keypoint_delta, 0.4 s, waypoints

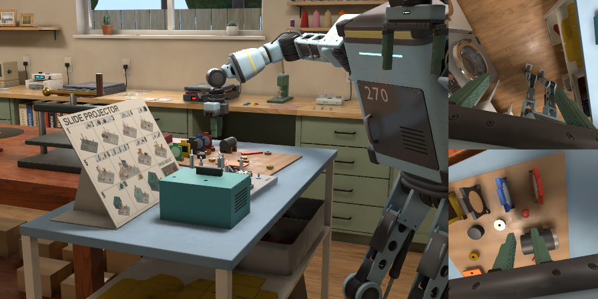R -29 401 2084, 1 100 -1, 46 1 89, 26. L 382 84 1167, 0 100 0, -56 0 83, 110. Base. Camera 1282, 0 22 98, 100 0 0

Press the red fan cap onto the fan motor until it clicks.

R496523511501501502499500503 L500500500501499501500500500 B500500500
